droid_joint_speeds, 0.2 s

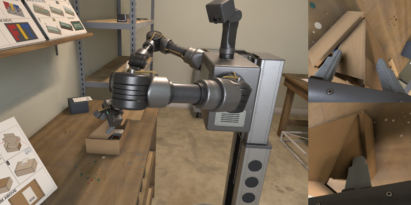R joints 110 31 -119 116 -42 -10 -10, 548 -121 940, 34 36 -87, 10 -93 -35, 0. L joints 102 34 -104 116 -48 -16 27, 564 102 962, 42 -42 -80, 48 -64 59, 66. Torso joints 694. Base. Camera 292 1072 1437, 6 -94 -35, -100 -7 3

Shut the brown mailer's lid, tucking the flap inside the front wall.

[0.00, -0.01, 0.00, 0.00, 0.00, 0.00, 0.00, 1.00, 0.01, 0.00, 0.00, 0.00, -0.01, 0.02, -0.03, 0.41, -0.001, 0.000, 0.000, 0.00]
